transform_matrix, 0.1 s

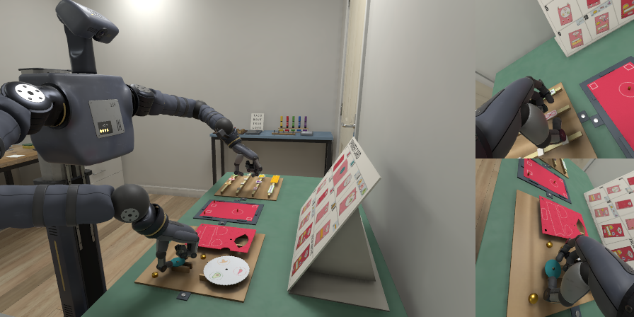R 479 -222 9, 0 0 -100, 44 90 0, 18, tips 17 24 107, 17 69 107, 7 44 68, -10 40 60, -21 39 54. L 506 269 72, 1 -17 -99, -100 -6 0, 17, tips 17 -25 106, 17 -69 108, 6 -43 74, -10 -40 66, -21 -39 60. Camera 798 -727 412, -31 92 -24, 95 31 -2
right matrix: -0.896 0.444 0.000 0.479 0.444 0.896 0.001 -0.222 0.001 0.001 -1.000 0.009; gripper: 0.018; thumb: 0.017 0.024 0.107; index: 0.017 0.069 0.107; middle: 0.007 0.044 0.068; ring: -0.010 0.040 0.060; little: -0.021 0.039 0.054
left matrix: 0.063 -0.998 0.014 0.506 -0.983 -0.065 -0.169 0.269 0.170 -0.003 -0.985 0.072; gripper: 0.017; thumb: 0.017 -0.025 0.106; index: 0.017 -0.069 0.108; middle: 0.006 -0.043 0.074; ring: -0.010 -0.040 0.066; little: -0.021 -0.039 0.060

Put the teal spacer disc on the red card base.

right matrix: -0.896 0.444 0.000 0.480 0.444 0.896 0.002 -0.221 0.001 0.001 -1.000 0.009; gripper: 0.003; thumb: 0.018 0.035 0.102; index: 0.018 0.060 0.103; middle: 0.007 0.044 0.065; ring: -0.010 0.041 0.058; little: -0.021 0.039 0.052
left matrix: 0.064 -0.998 0.013 0.506 -0.983 -0.065 -0.170 0.269 0.170 -0.002 -0.985 0.072; thumb: 0.017 -0.024 0.106; index: 0.016 -0.069 0.108
